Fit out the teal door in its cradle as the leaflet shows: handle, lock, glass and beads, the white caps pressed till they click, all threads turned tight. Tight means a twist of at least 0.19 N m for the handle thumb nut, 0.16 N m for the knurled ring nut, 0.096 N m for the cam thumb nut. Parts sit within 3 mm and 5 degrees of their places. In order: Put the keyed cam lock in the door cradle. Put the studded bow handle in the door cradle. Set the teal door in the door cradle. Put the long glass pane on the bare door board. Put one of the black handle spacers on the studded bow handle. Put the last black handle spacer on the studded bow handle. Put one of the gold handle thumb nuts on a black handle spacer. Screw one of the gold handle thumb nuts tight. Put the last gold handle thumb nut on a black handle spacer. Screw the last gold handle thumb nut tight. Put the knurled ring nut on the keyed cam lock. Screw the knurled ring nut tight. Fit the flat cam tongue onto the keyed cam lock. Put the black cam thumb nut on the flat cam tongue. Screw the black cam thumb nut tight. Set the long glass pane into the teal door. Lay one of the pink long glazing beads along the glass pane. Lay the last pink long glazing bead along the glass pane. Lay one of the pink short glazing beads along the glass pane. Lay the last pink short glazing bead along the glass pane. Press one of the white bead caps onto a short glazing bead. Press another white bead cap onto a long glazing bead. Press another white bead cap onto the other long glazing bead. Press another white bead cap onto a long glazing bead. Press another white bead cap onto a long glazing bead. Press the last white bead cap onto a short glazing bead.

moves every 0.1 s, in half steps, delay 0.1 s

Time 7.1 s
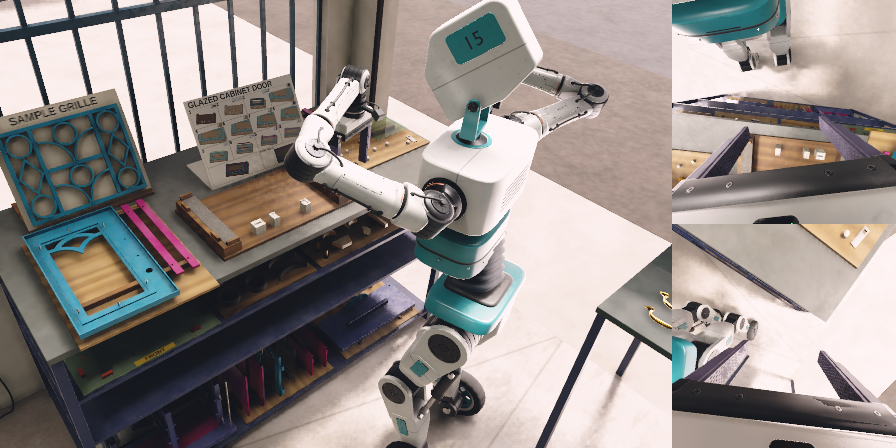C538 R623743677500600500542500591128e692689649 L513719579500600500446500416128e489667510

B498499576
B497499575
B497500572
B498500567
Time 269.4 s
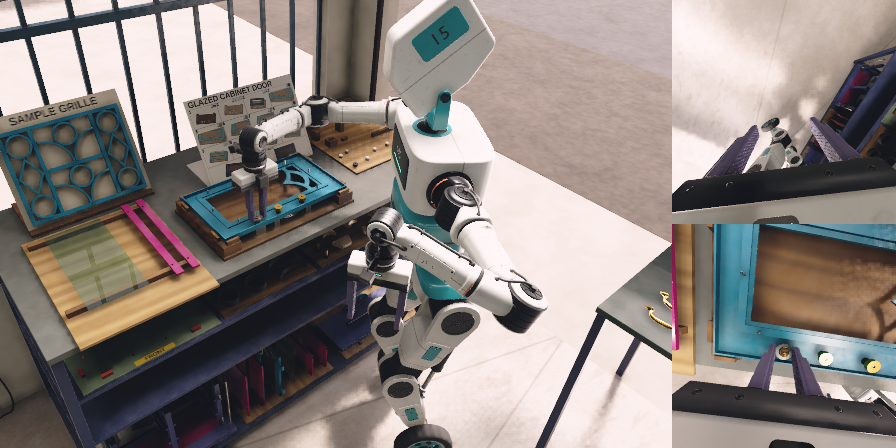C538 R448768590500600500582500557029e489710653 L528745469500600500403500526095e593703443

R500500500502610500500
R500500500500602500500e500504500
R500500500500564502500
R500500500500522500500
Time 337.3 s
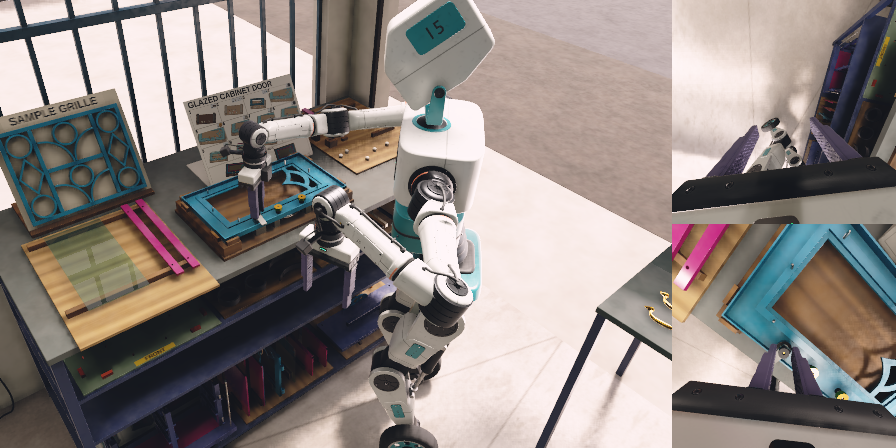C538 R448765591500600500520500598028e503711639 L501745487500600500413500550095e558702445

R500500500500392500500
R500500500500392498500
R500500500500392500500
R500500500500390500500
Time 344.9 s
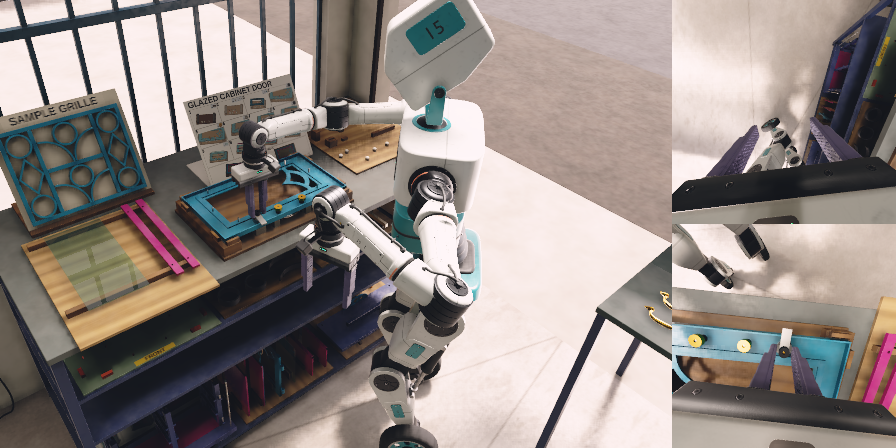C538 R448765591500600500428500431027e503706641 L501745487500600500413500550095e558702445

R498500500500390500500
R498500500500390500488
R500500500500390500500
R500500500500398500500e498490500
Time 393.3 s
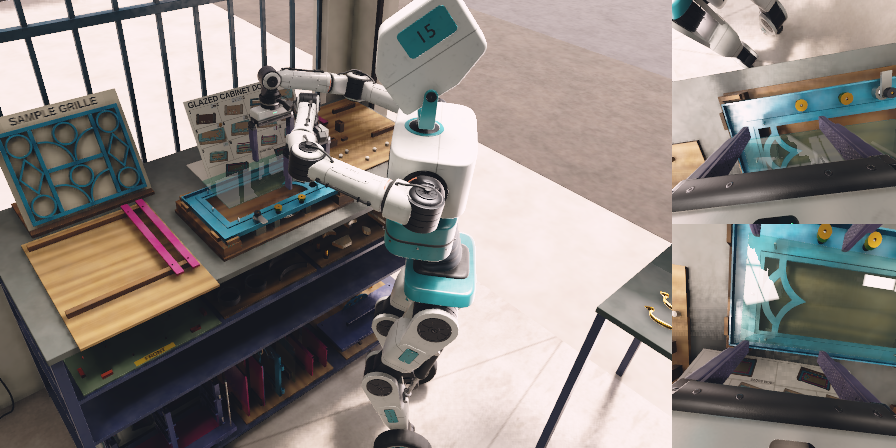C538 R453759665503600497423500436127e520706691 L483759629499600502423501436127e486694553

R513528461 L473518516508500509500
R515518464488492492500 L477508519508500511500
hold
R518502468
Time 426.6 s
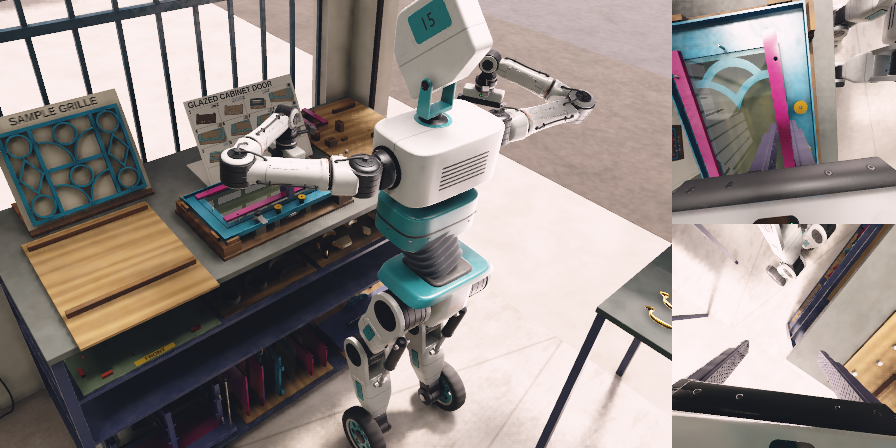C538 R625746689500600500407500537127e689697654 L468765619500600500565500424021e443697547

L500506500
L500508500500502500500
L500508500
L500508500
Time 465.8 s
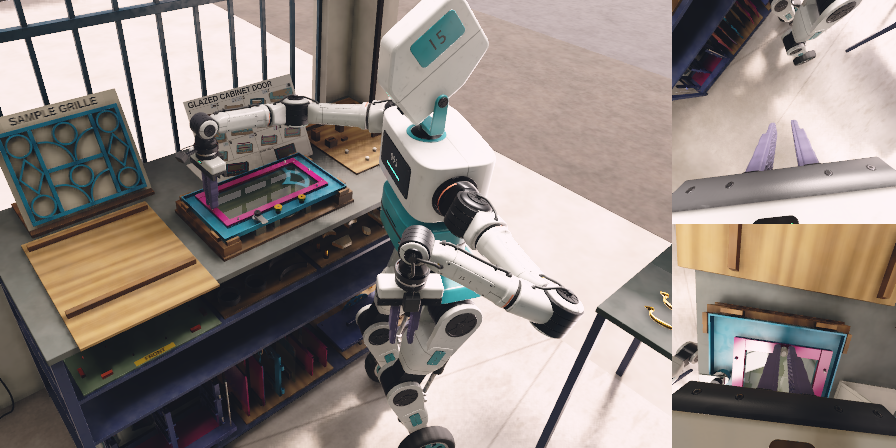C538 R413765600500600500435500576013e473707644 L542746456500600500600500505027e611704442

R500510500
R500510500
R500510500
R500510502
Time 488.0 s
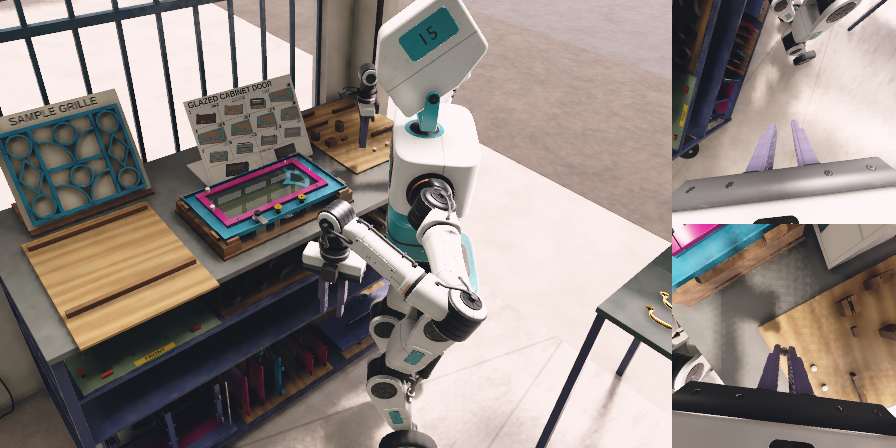C538 R528762694499600501491499600014e602690705 L504746475500600500596500471027e564704438

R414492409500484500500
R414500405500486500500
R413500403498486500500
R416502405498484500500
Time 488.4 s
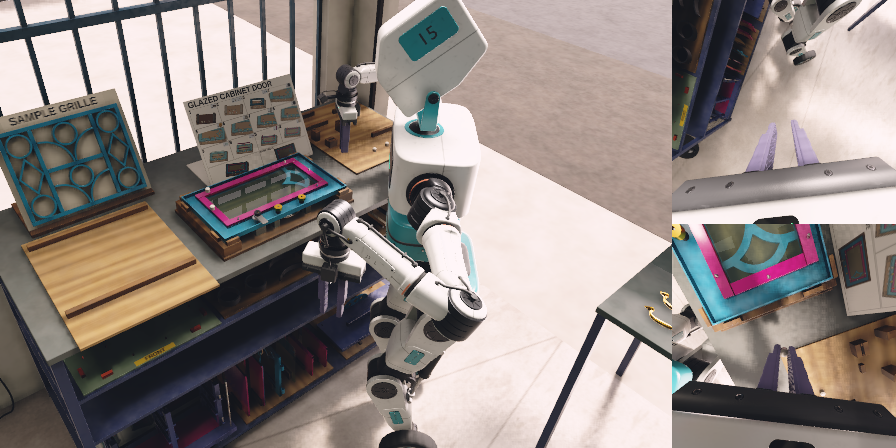C538 R510758675500600501479499598014e574700713 L504746476500600500596500471027e564704438

R416502407498484500500
R414500405500484502500e361530458
R416500405500484502500e368516443
R416500405498486502500e386498439
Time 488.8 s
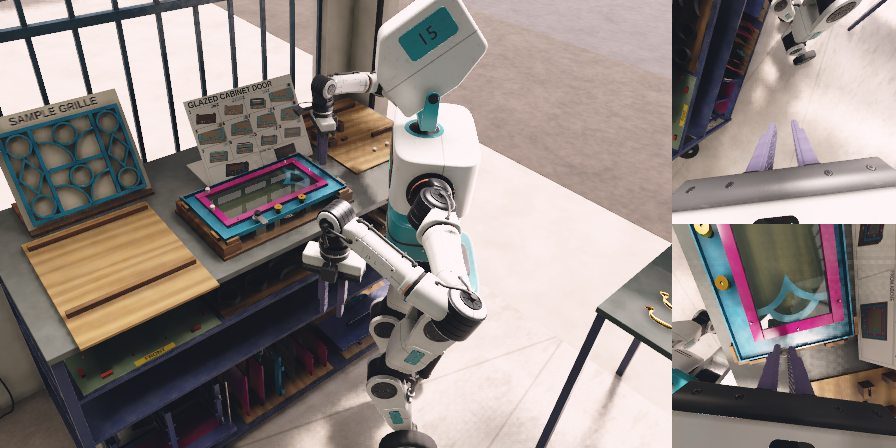C538 R492758654501600500468500595014e540710707 L504746476500600500596500471027e564705438

R416502405498486502500e394490429
R414500407498484502500e403480424
R414500407498484502500e415478421
R414500407498484502500
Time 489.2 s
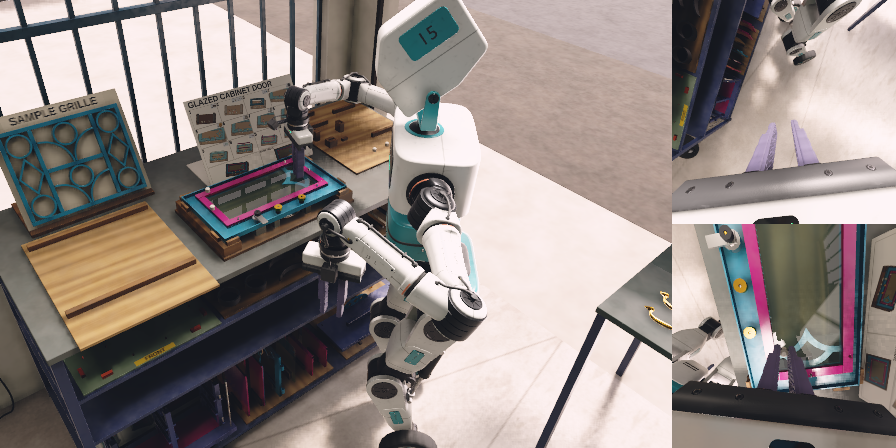C538 R474758633501600501457500591014e516708692 L504746475500600500596500471027e564704438

R414502405498486502500
R414502405498486502500
R414500407499484504500
R414500407499484504500
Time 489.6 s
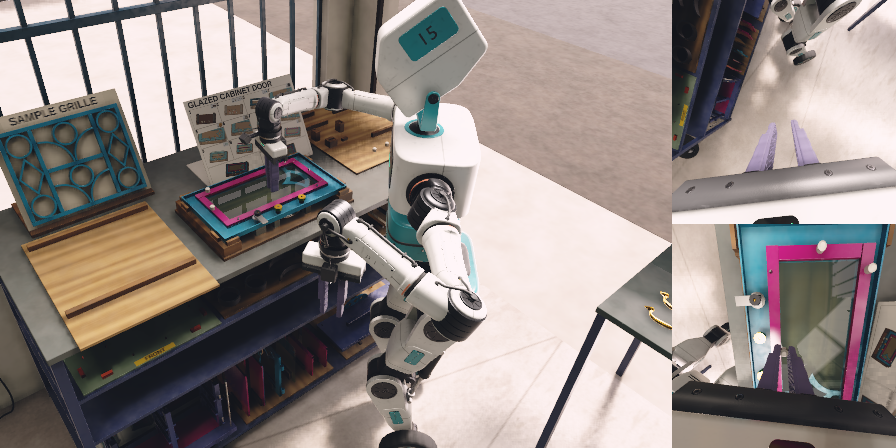C538 R455758613502600500448500585014e500706670 L504746475500600500596500471027e564704438

R414502409499484504500
R422506418499486504500
R433512432499488504500
R457524458
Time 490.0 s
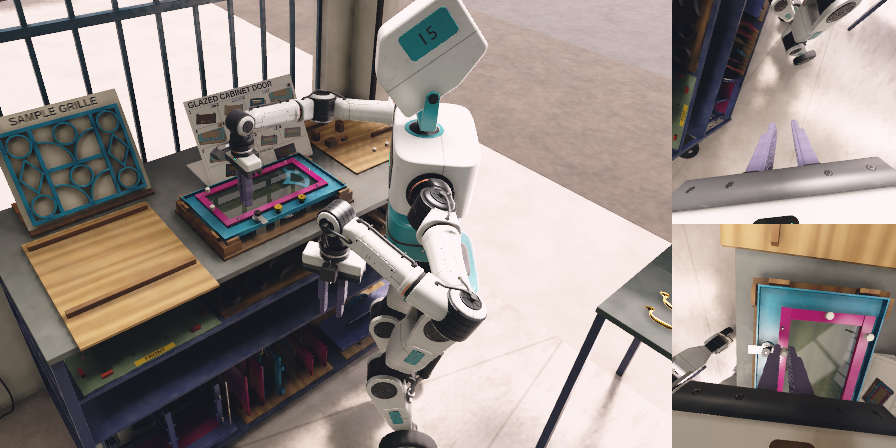C538 R438759593501600500438500579014e492702642 L504746475500600500596500471027e564704438

R478532482498496502500
R491526498498498502500
hold
hold
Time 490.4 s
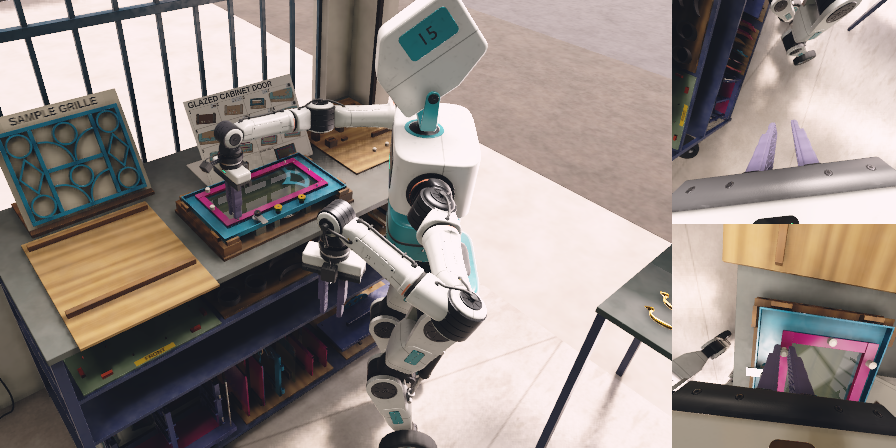C538 R432764587500600500436500576014e492704631 L504746476500600500596500471027e564704438

hold
R498500500
hold
hold
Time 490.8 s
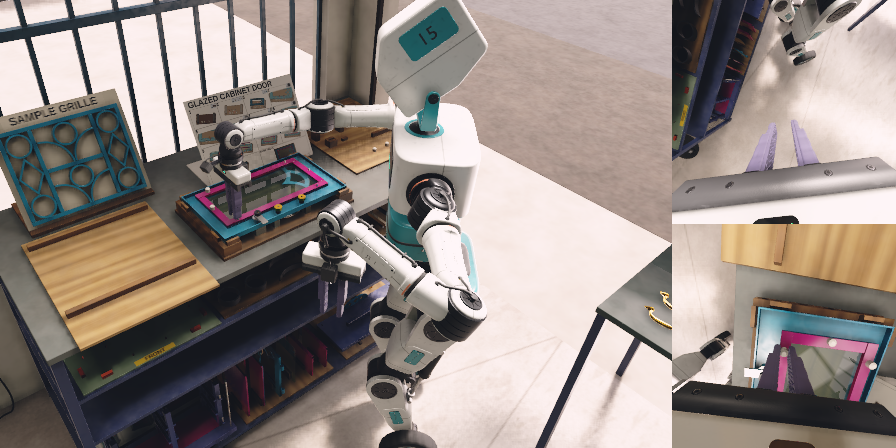C538 R432764587500600500436500577014e492704632 L504746475500600500596500471027e564704438

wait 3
R504500501
R509502504
R509504506
R509506504
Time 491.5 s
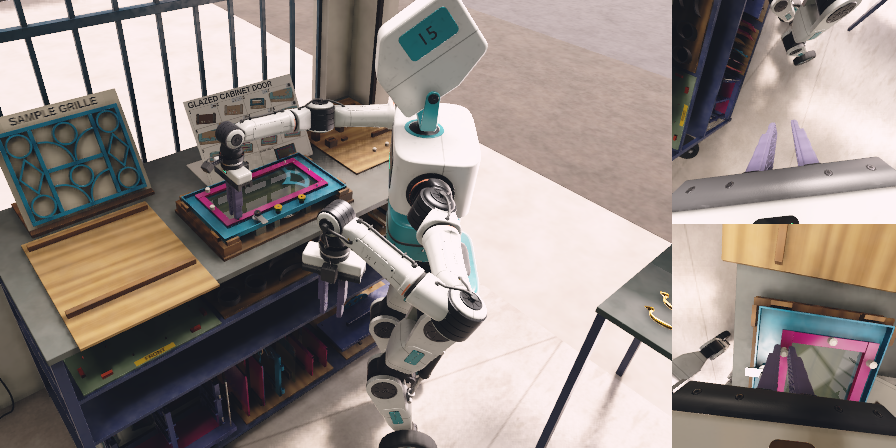C538 R433764587500600500435500576014e492704634 L504746475500600500596500471027e564704438

R506506501
R502506502
R500506502
R500508500e500498502
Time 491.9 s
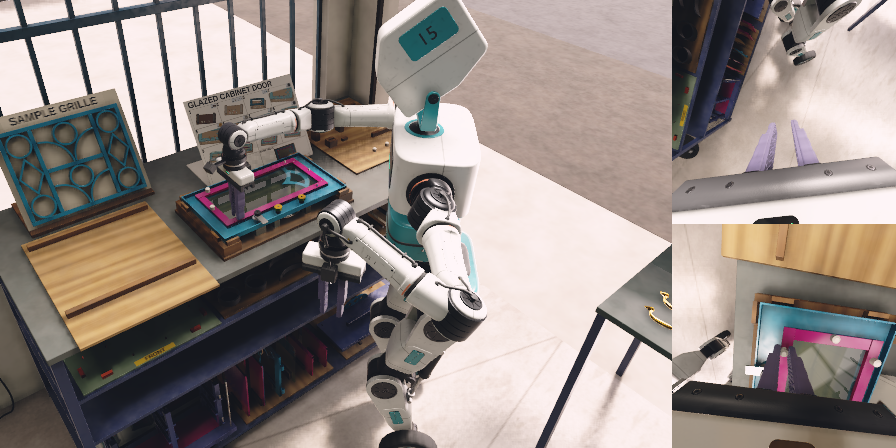C538 R434766588500600500436500576014e492705636 L504746475500600500596500471027e564704438

R500508500e498494498
R500508500e497500496
R500508500
R500510500
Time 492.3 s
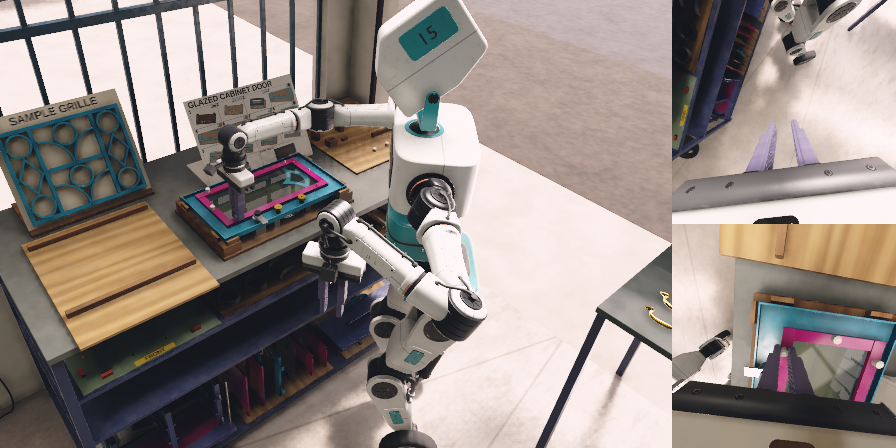C538 R434767588500600500436500577014e492705636 L504746475500600500596500471027e564704438

R500508500
R500512500
hold
R500512500
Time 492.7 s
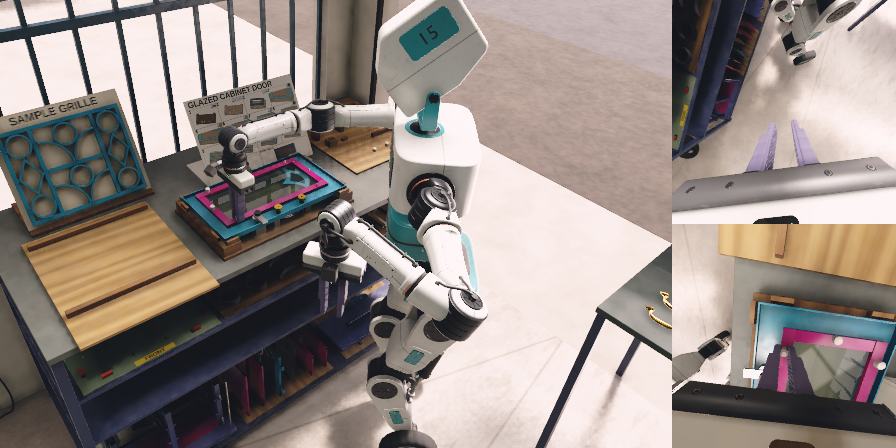C538 R434768588499600500436500577014e492706636 L504746475500600500596500471027e564704438

hold
hold
R498502500
hold
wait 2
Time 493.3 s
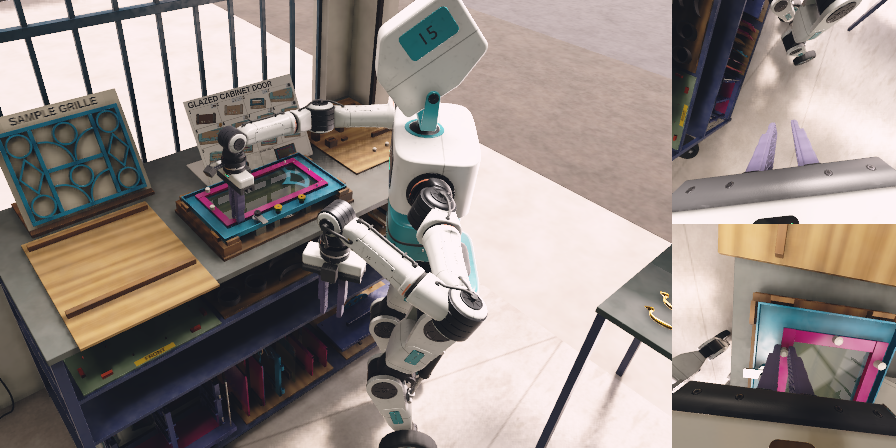C538 R434768588500600500436500576014e492706635 L504746475500600500596500471027e564704438

R500500500500500500500
hold
hold
hold
R500500500500500500513
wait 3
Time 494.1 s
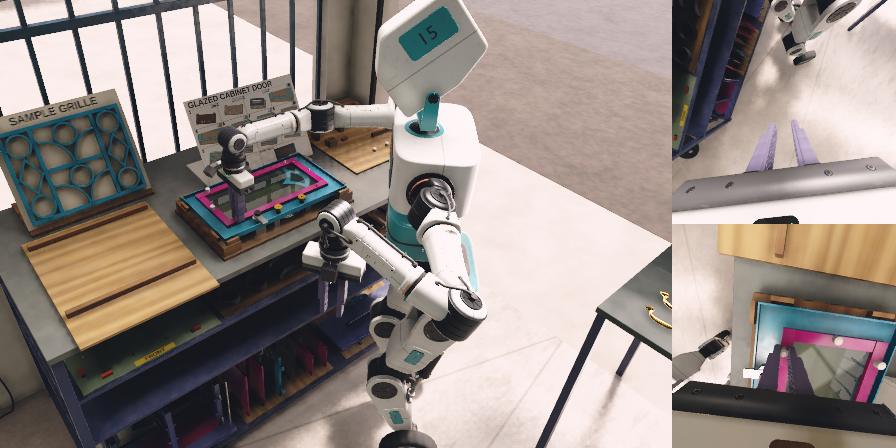C538 R434768588500600500436500577014e492706635 L504746475500600500596500471027e564704438

R500498500
R505482503500502500500
R511464512500504500500
R530458537500510500500
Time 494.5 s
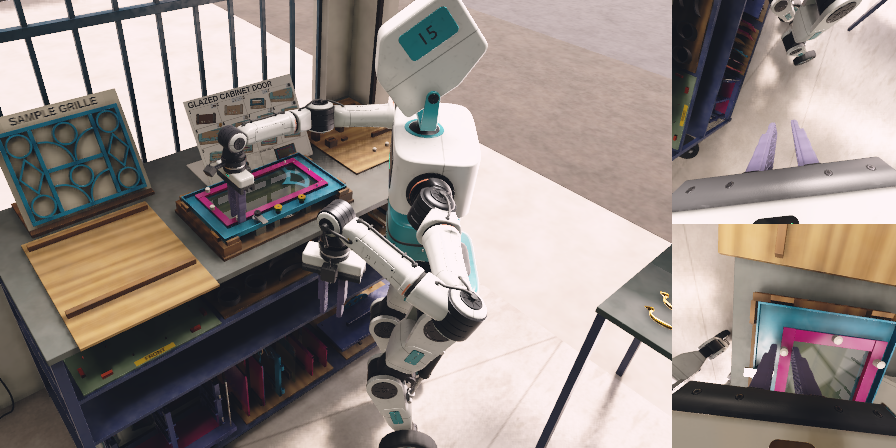C538 R434767588500600500436500577027e492705636 L504746475500600500596500471027e564704438

R551462561500516500503
R567476582500520500500
R578492593500522498500e535510626
R583500598500522498500
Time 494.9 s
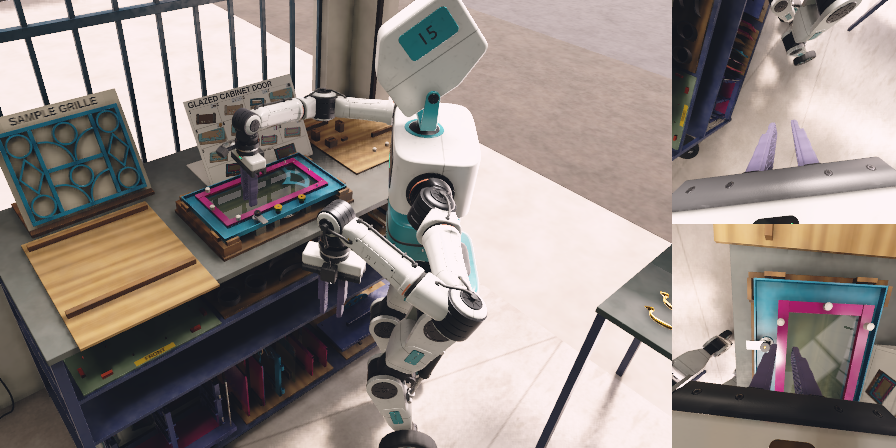C538 R444759600499600500445499583030e494704655 L504746475500600500596500471027e564704438

R583502600499520496500
R583502598499520496500
R583502598501522496500
R583500598502522498500
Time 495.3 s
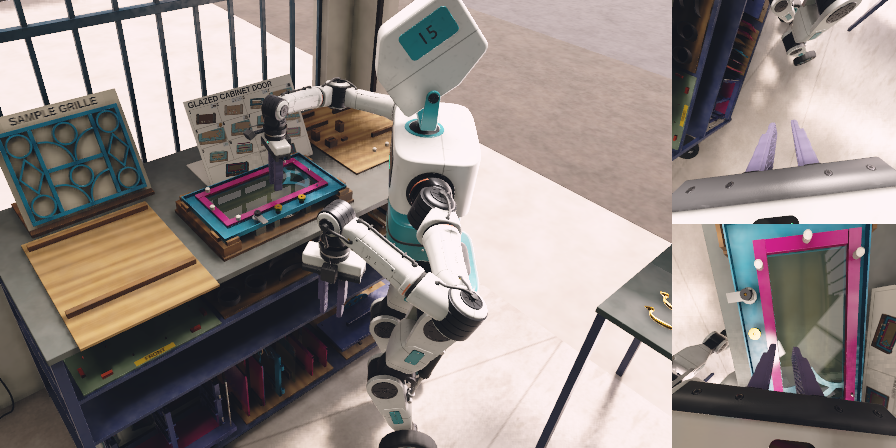C538 R462759622499600500458500591030e506707681 L504746476500600500596500471027e564704438

R583500598500520498500
R583500598500520498500e600492580
R583502598501520496500e606486571
R583500598501522496500
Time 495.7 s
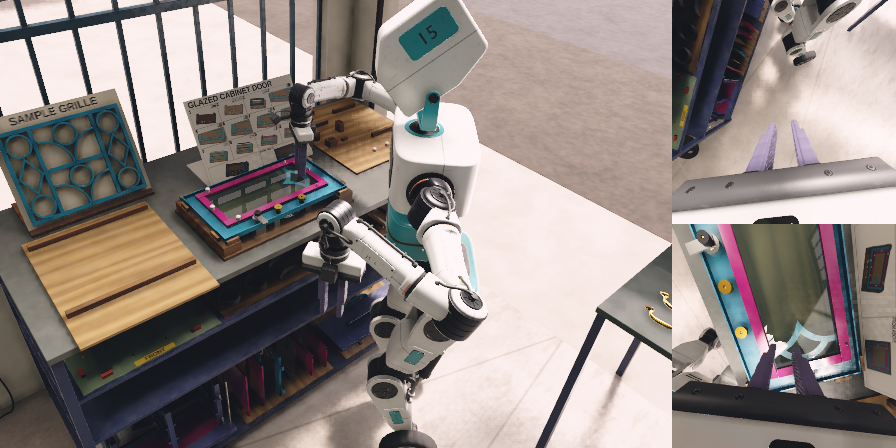C538 R479759643498600500473500596030e526707700 L504746476500600500596500471027e564704438

R583500598500522498500
R581500598500520498500
R581500598502520498500
R581500598502522498500
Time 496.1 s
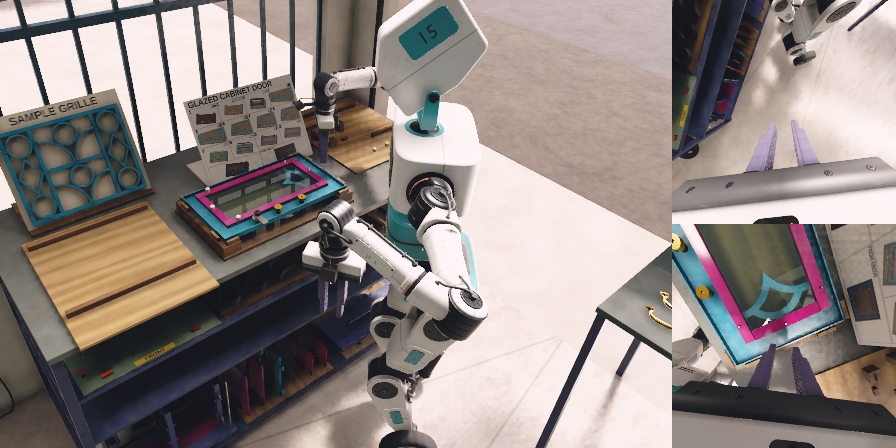C538 R497758664499600500489500599030e554704712 L504746476500600500596500471027e564704438

R583500598500522498500e636476499
R580500596500520498500
R580500596500520500500
R581500598502520498500
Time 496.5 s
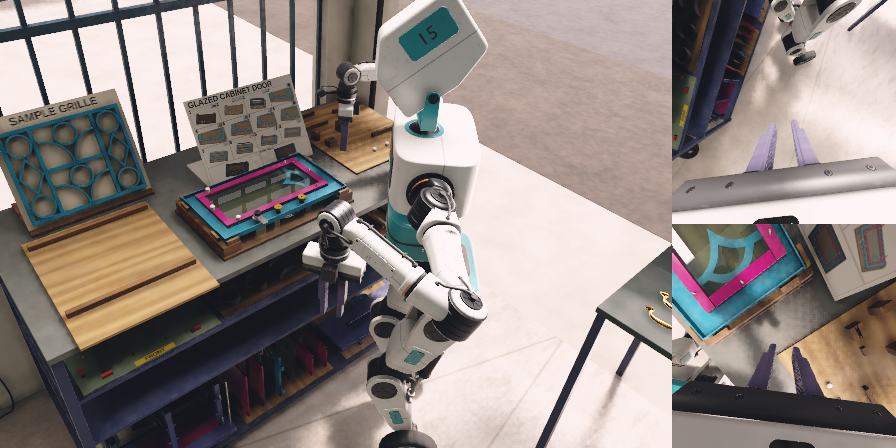C538 R514758685499600500505500600030e585698712 L504746475500600500596500471027e564704438

R580502596502520498500
R578516593502522500500e582490459
R573534589502522500500
R560554574502520500500
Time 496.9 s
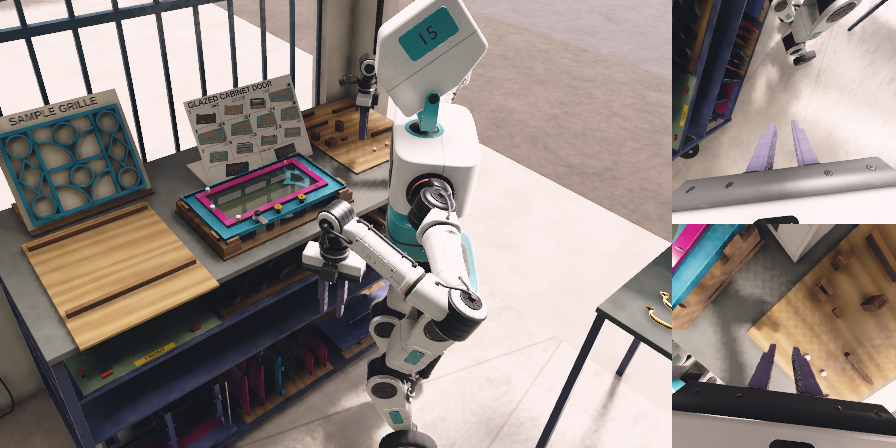C538 R532760706500600500521500598030e607694703 L504746475500600500596500471027e564704438

R546566556502516498500
R527558533502512500500
R513544516
R505526505
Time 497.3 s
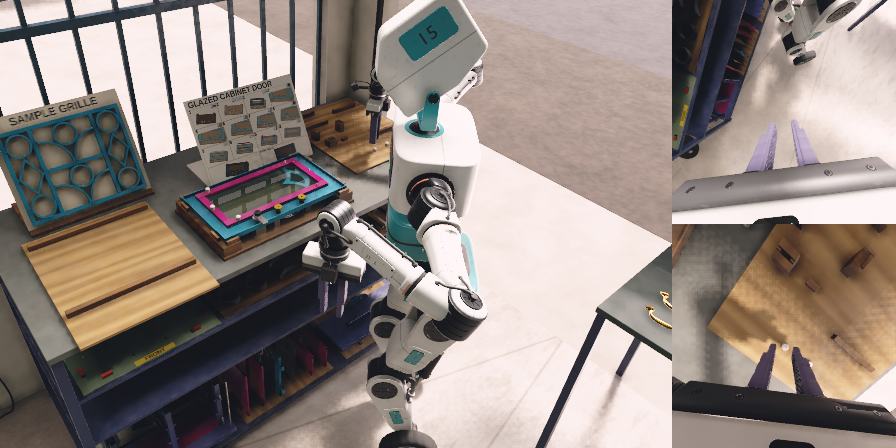C538 R542772719500600500533500595030e614693699 L504746476500600500596500471027e564704438

R500510502500500500500
hold
hold
hold
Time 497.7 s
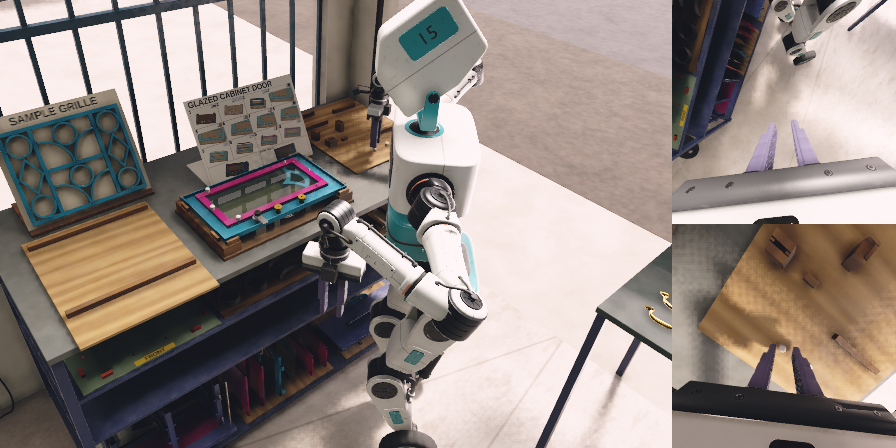C538 R543776720500600500533500594030e613693699 L504746475500600500596500471027e564704438

R500498500
hold
R500498500
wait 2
R499514496
R499528494
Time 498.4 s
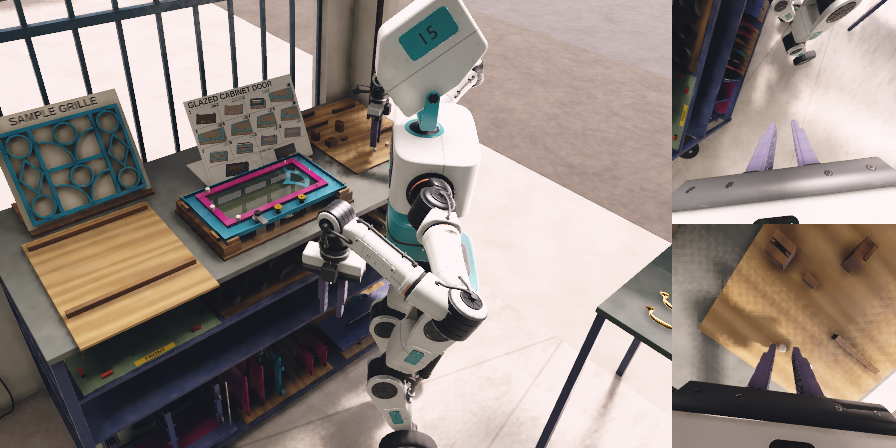C538 R543776720500600500533500594030e614693699 L504746475500600500596500471027e564704438

R499530496
R502522500e495508503
R502512500
R500504500500502500500
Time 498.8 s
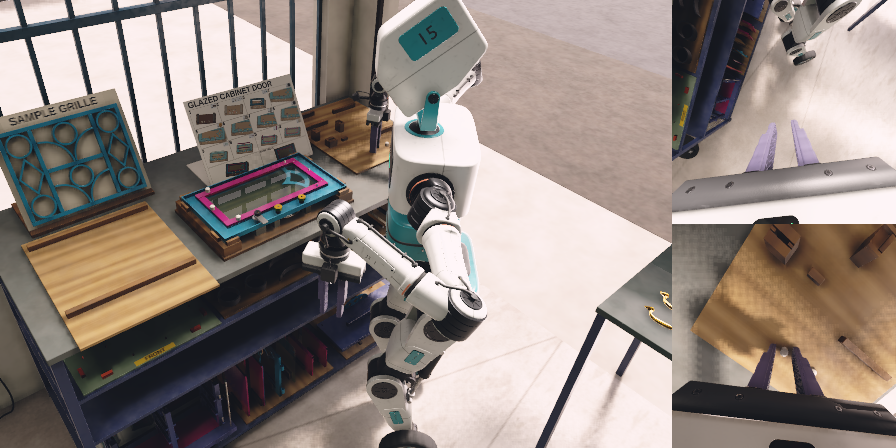C538 R543781719500600500533500594030e613693700 L504746475500600500596500471027e564704438

hold
R500500500500500500470
hold
hold
hold
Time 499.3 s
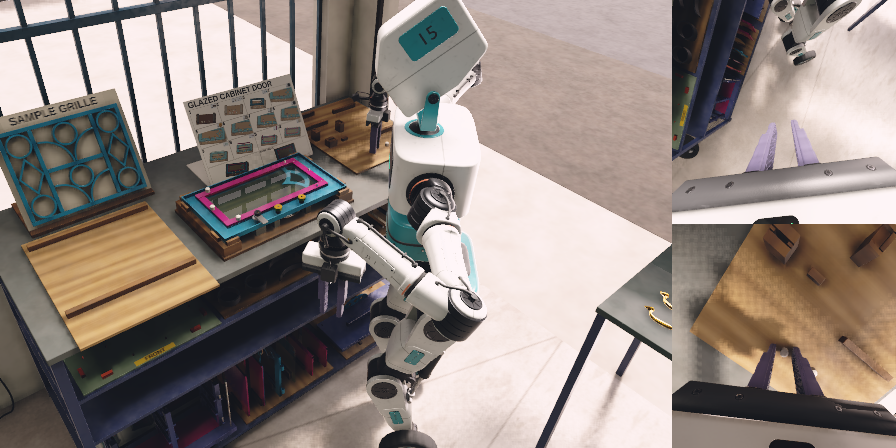C538 R543782719500600500534500594030e613694700 L504746475500600500596500471027e564704438

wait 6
R500502500
hold
hold
R495476497500498500500
R486450493500494500500
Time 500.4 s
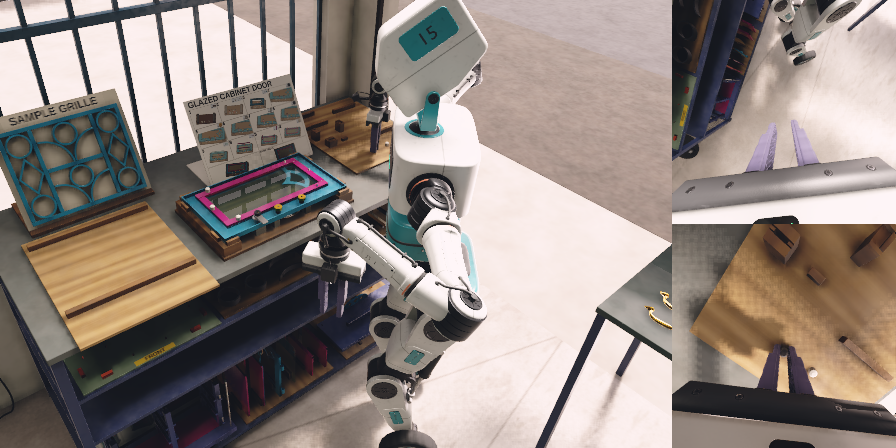C538 R543782719500600500534500594014e613694700 L504746475500600500596500471027e564704438

R475426485500488500500
R459414478500482498500e480504514
R438420464500478498500e455512529
R417438451500476498500e429518543
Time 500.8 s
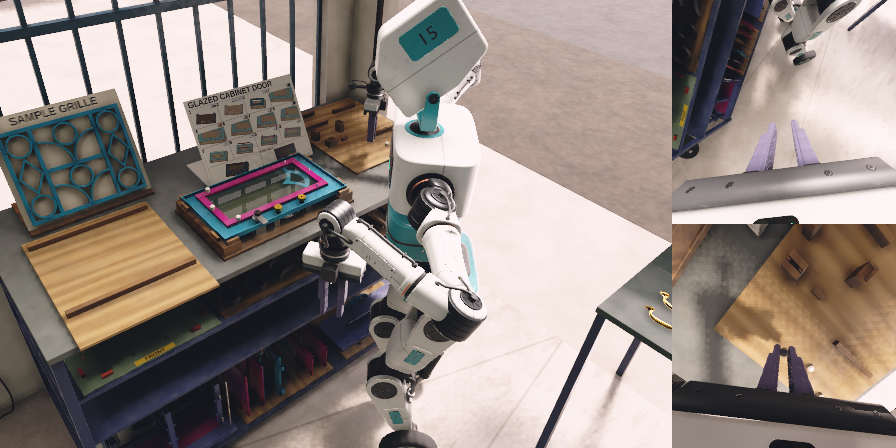C538 R537767716500600501526499597014e611693701 L504746475500600500596500471027e564705438

R403466444500476500500
R396490439498476500500
R394500438498476500500
R392500438500478502500
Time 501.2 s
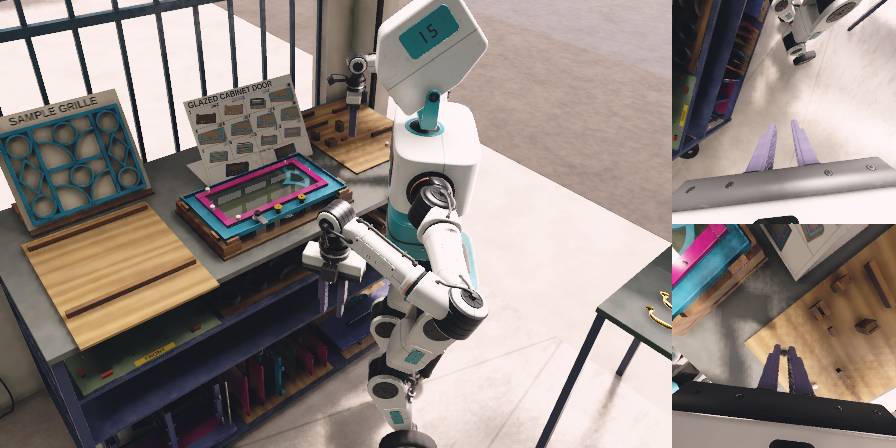C538 R518758704501600500508500600014e592696710 L504746476500600500596500471027e564704438

R394500438500478502500
R394500438500478500500
R392500438500478500500
R392500440500478502500
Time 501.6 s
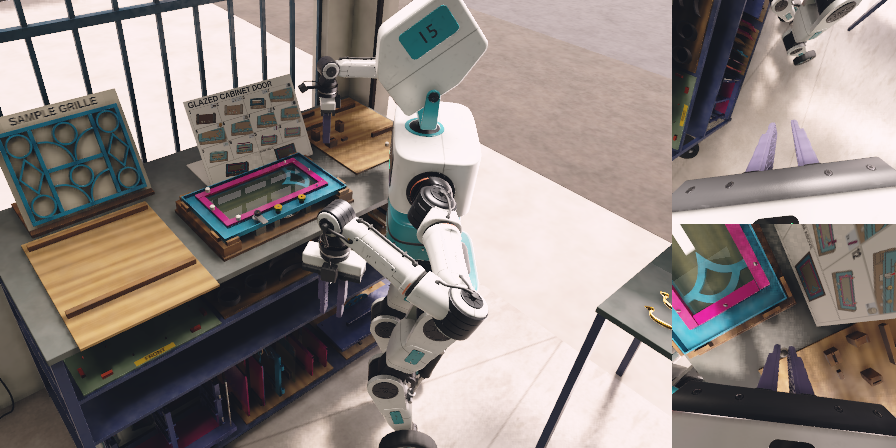C538 R494758690501600500491500600014e564701713 L504746475500600500596500471027e564704438

R394500440501476504500
R396500439500478502500
R405506445500480502500
R422514456500482502500
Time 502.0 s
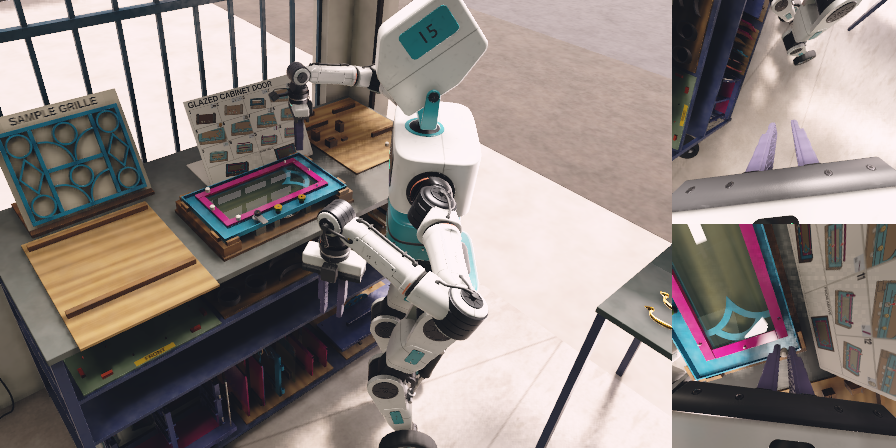C538 R471758677501600500474500597014e538706706 L504746475500600500596500471027e564704438

R452524473
R480532490500496502500
R496524499498498502500
hold
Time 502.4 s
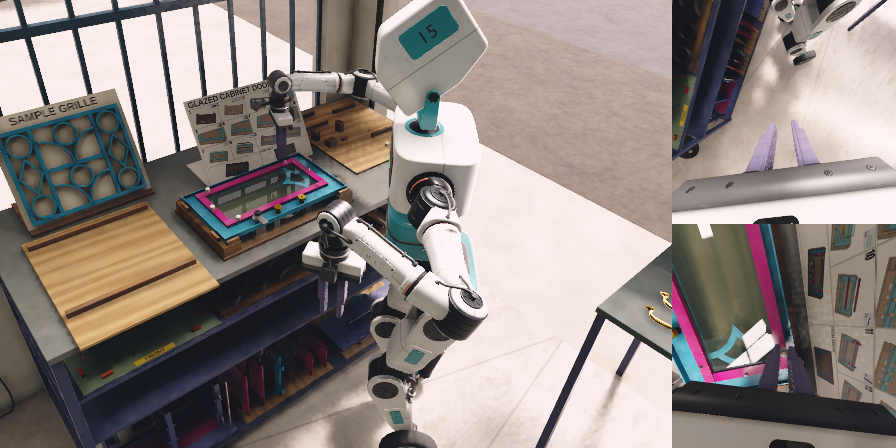C538 R460763670501600500466500594014e527708700 L504746475500600500596500471027e564704438

hold
hold
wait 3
R502500502
R504500501
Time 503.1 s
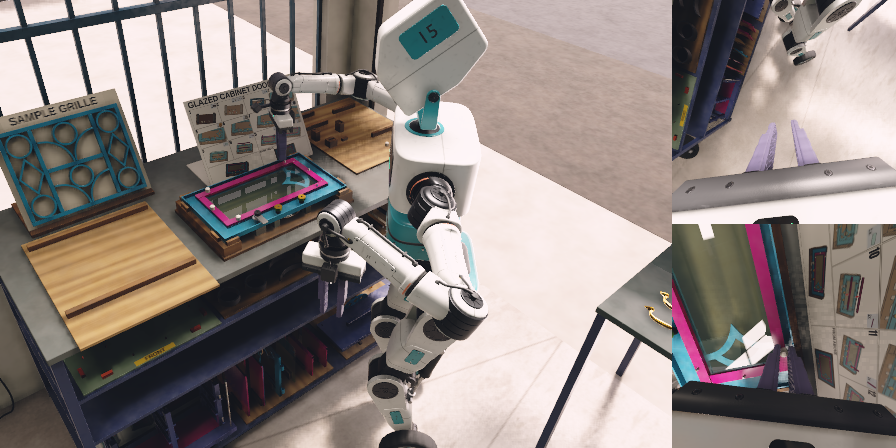C538 R460764670500600500465500594014e527709701 L504746475500600500596500471027e564704438

R506502501
R507502503
R507502503
R508504500
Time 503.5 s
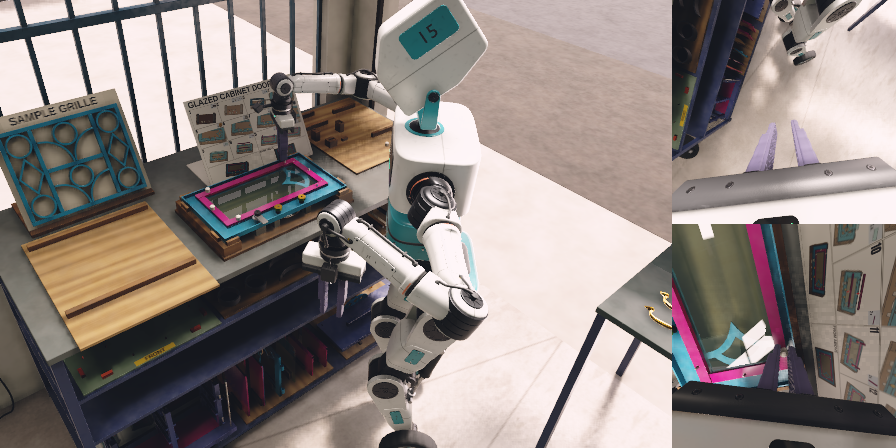C538 R461764671500600500466500594014e529709701 L504746475500600500596500471027e564704438

R506506501
R502506502
R500506500
R500508500
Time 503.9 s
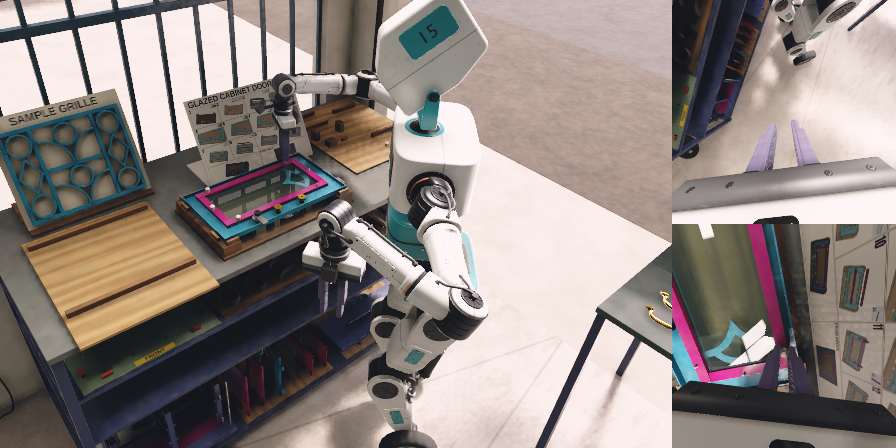C538 R462765671500600500465500594014e530709702 L504746475500600500596500471027e564704438

R500508500
R500508500
R500508500
R500510500
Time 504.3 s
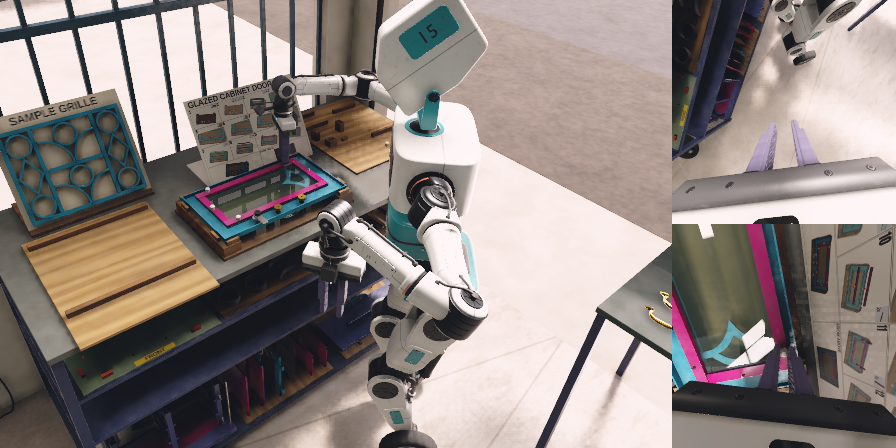C538 R462767671500600500465500594014e530710702 L504746475500600500596500471027e564704438

R500510500
R500514500
R500516500
hold
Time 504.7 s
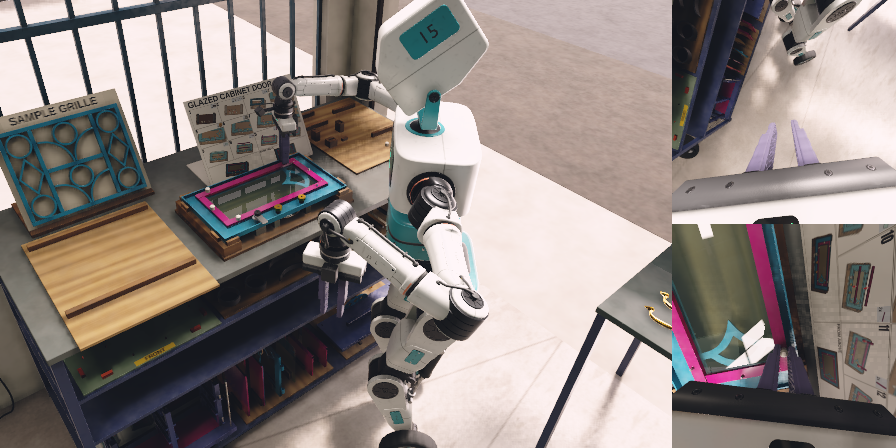C538 R462768671500600500466500594014e530710702 L504746475500600500596500471027e564704438

hold
R498502500
hold
hold
hold
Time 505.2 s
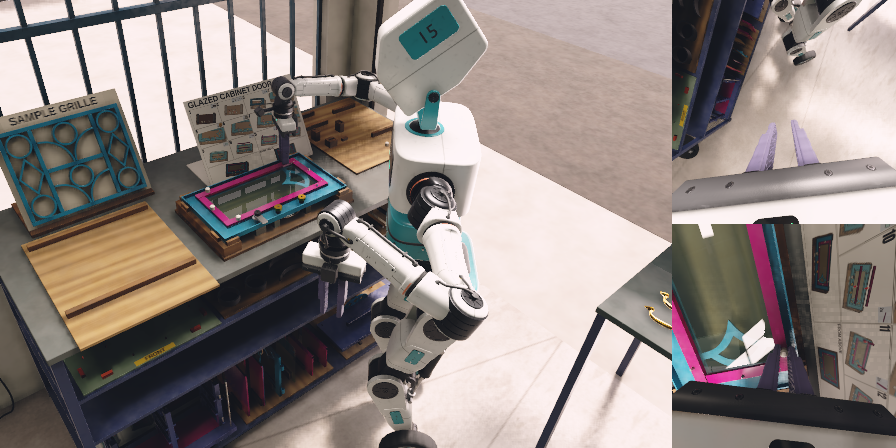C538 R462768671500600500466501594014e530710702 L504746475500600500596500471027e564704438

R500500500
hold
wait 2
R500500500500500498513
hold
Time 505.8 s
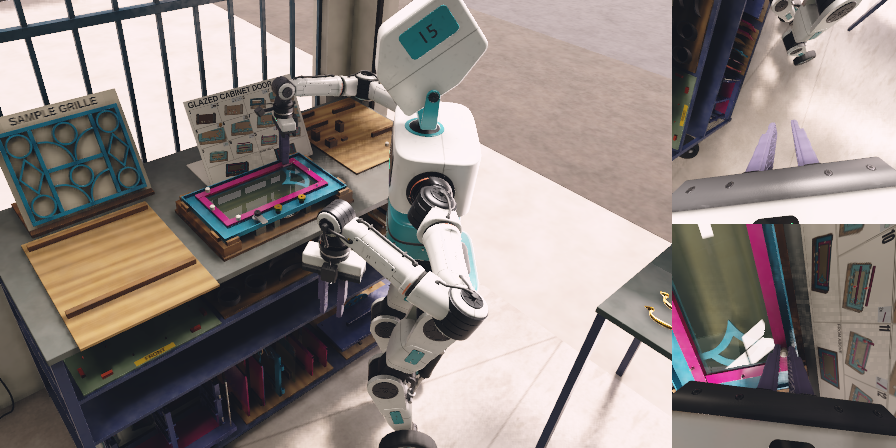C538 R462768671500600500466500594014e530710702 L504746475500600500596500471027e564704438

R500500500500500500500
hold
R500496502
R505482505500502502500
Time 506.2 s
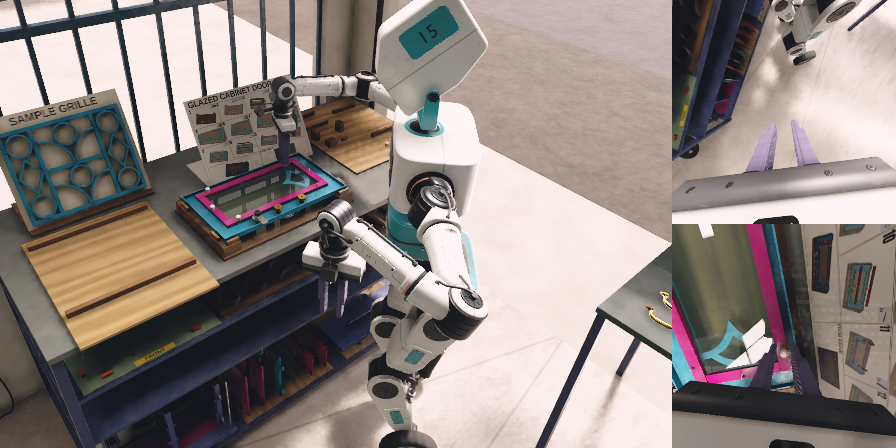C538 R462768671500600500466500594027e529710702 L504746475500600500596500471027e564704438

R516466511500506502500
R544458526500514500503
R568462544500522500500
R589478556500524500500
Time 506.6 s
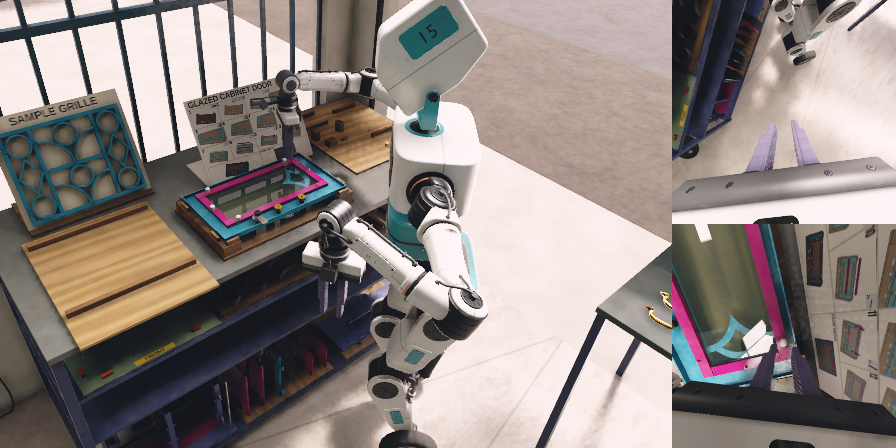C538 R466762674500600500471500596027e534708705 L504746475500600500596500471027e564704438

R598494562500524498500
R603500565500526498500
R603502567500526498500
R603500567500524498500
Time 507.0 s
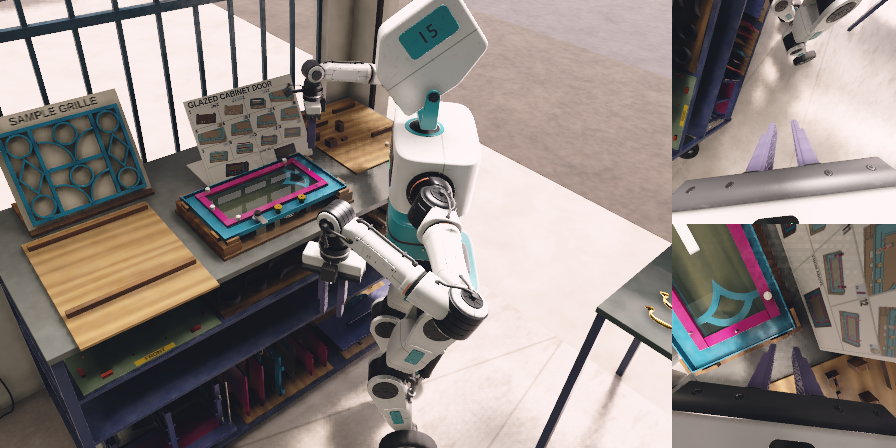C538 R487759687499600500489500599030e557704712 L504746476500600500596500471027e564704438

R605500565500524498500
R605500565500524498500e620468486
R603500565500524498500
R601500565500526498500
